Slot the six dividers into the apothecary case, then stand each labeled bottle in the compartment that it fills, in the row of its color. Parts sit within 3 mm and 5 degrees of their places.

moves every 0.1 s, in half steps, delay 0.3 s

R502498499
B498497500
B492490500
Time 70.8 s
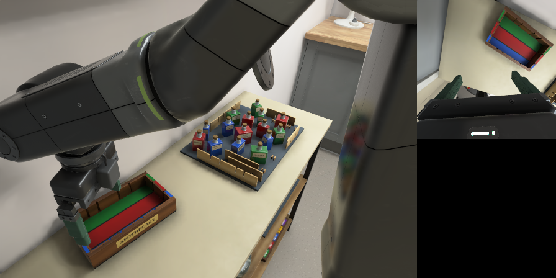C537 R455605327500600500515500599110e524496290

B485480500
B478471500
B472462500
B467456500
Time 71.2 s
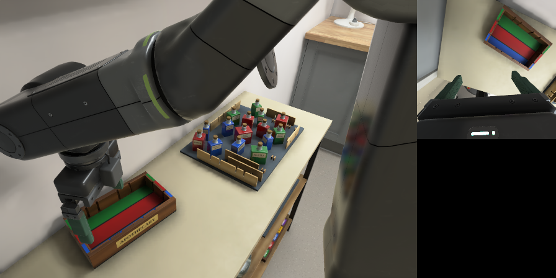C537 R459605330500600500515500599110e528496294

B463452500
B461450500
B461449500
B463451500
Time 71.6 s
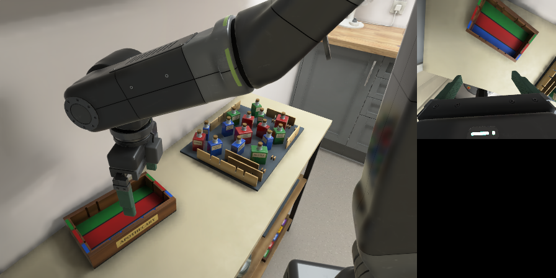C537 R473605344500600500515500599110e539496305

B466455500
B470461500
R500500497 B476468500
B483477500
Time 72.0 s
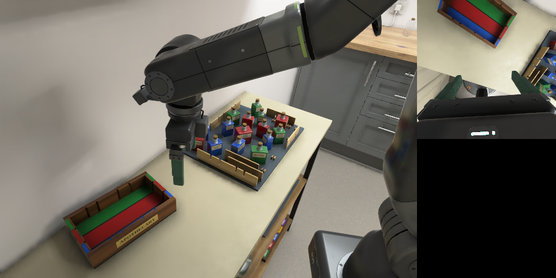C537 R493605363500600500515500599110e559496324

B490487500
hold
hold
hold
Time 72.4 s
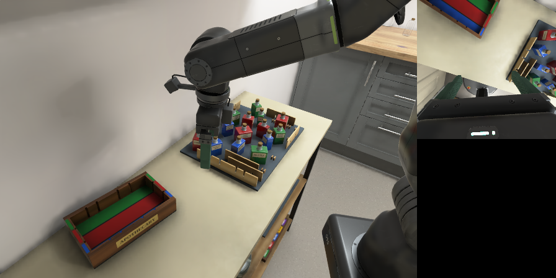C537 R505605374500600500515500599110e572496337

hold
hold
hold
hold
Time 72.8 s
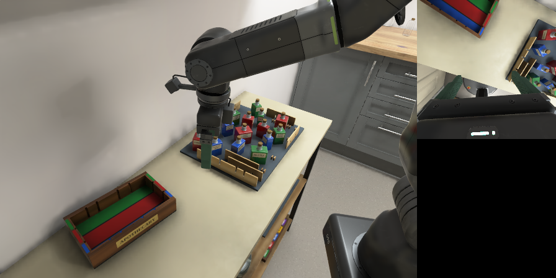C537 R505605374500600500515500599110e573496338

R510500513500504500500
R518502531500508500500
R532506553500518500500
R542514569500526500460
R545524576500532500460
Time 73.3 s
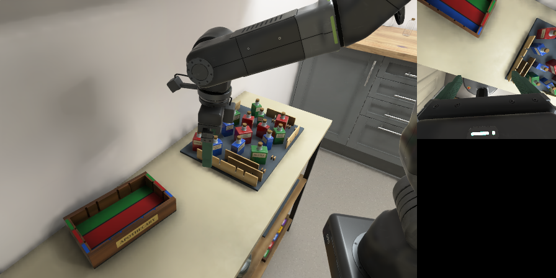C537 R506605376500600500517500598110e573496338

R543534578500536500460
R542548576501534502500
R540560570503530500460
R534568555502522499460
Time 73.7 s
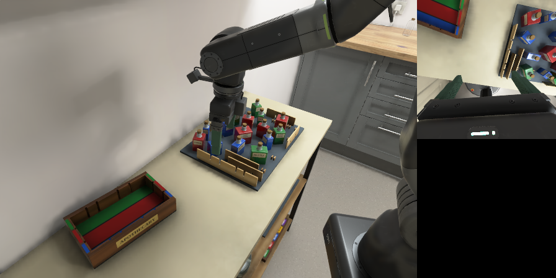C537 R514610391500600499537501593110e573497344

R526570541502514499460
R516562525503506500460
R510550513501502502460
R505534504500502500474
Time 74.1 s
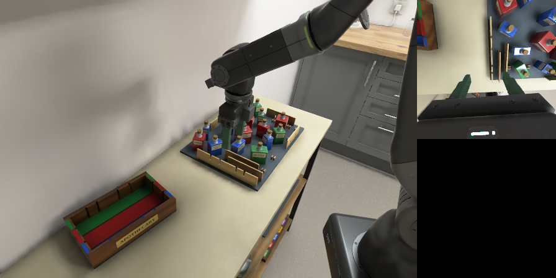C537 R522623405500600499555501584070e568501354

R502522499
R500510497
hold
hold
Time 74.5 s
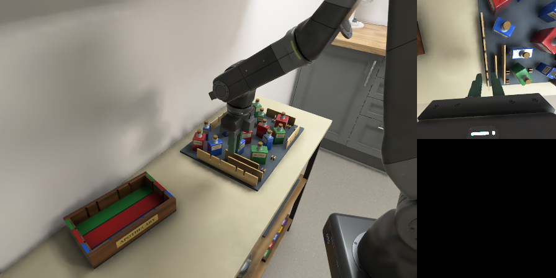C537 R523633408500600500557500582016e562505360

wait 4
R502496496
hold
hold
hold
R503514500
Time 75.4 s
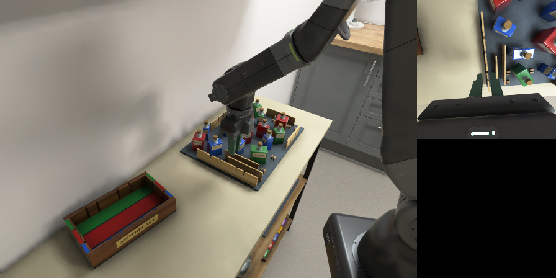C537 R523634408500600500557500582016e562506360

R503530500
R500548500
R502560499
R502556499
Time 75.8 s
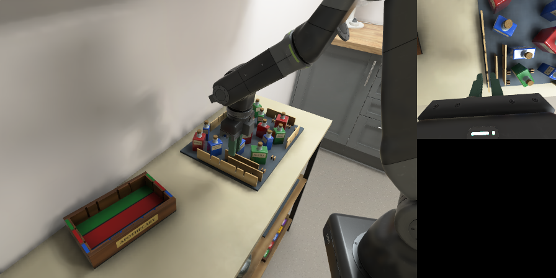C537 R524636408500600500557500582016e561506361

R502546499
R502530499
R503518498
R503508498
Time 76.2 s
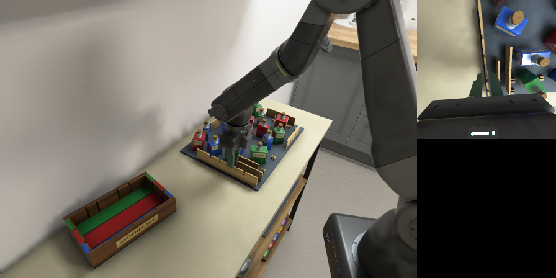C537 R523649408500600500557500582016e553513367

hold
hold
R500498497501498502484
hold
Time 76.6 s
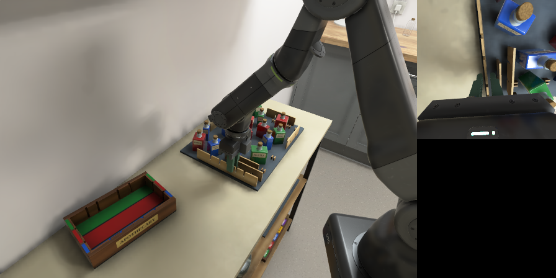C537 R524652408500600500557500582016e551515368

R502498499500500500500
R502498499
hold
hold
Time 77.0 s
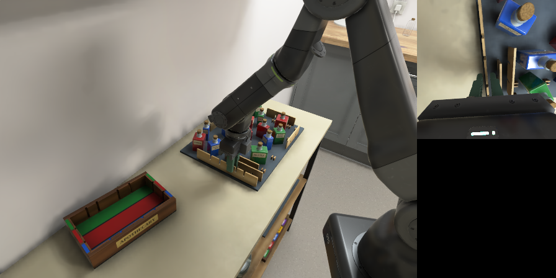C537 R523652408499600500556500583012e551515368

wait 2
R502482499
R500466497
R491452492500504500500
R478448484500510500500
R453452470500520500500
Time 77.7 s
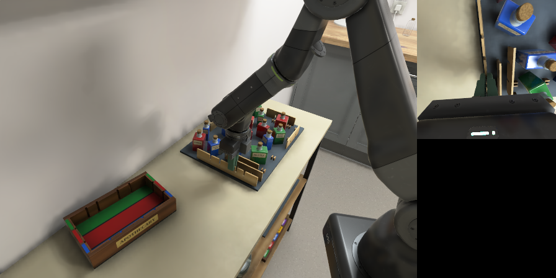C537 R523651408500600500556500583003e552514368

R430460460500532500500
R417470452500544500500
R414476449500552500500
R413482448500558500500
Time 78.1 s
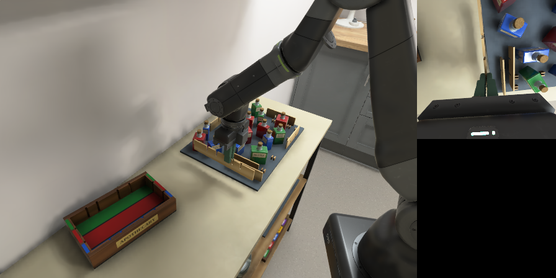C537 R518641405500600500563500578003e555509361

R410484447501562502500
R412488449500566503500
R414490449498568501500
R414490449498568501500
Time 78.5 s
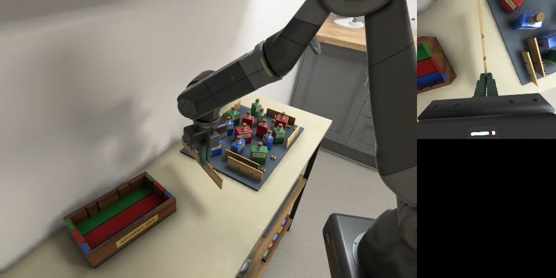C537 R499635395501600501587499549003e549511354

R413490448501568502500
R413490448501568502500
R412492449500566503500
R413496450498560501500
